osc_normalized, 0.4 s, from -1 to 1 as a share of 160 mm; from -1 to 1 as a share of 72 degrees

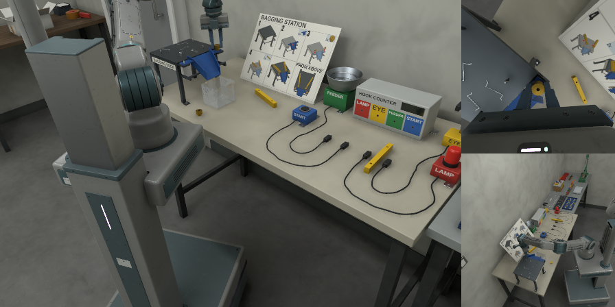R 645 -2 204, 1 0 -100, 33 -94 1, 24. Base. Camera -704 -568 684, 76 31 -58, 33 -94 -7

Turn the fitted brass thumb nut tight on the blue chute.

[-0.005, 0.003, 0.000, 0.000, 0.000, 0.317, 0.29, 0.000, 0.000, 0.000]
